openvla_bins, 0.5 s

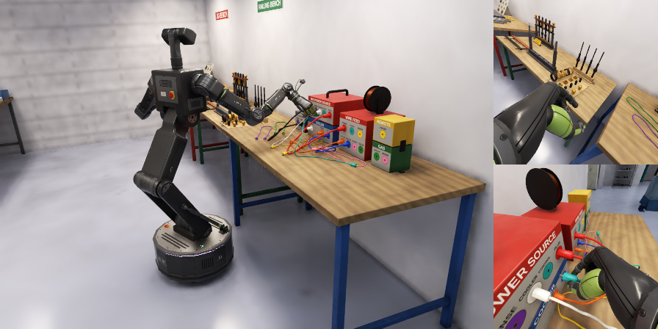R 404 -299 2141, 61 64 46, 34 31 -89, 5, tips 16 33 124, 16 59 125, 7 46 62, -10 44 55, -22 42 51. L -329 -486 2639, 80 60 6, -20 35 -91, 19, tips 14 -23 124, 15 -70 125, 6 -44 74, -10 -40 66, -21 -39 60. Base. Camera 1457, -5 -94 -34

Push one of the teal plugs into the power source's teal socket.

136 126 130 128 128 128 0 128 128 128 128 128 128 128 128 128 128 128 128 128 128 128 128 128 128 128 128 128 51 128 128 128 128 128 128 128 128 128 128 128 128 128 128 128 128 128 128
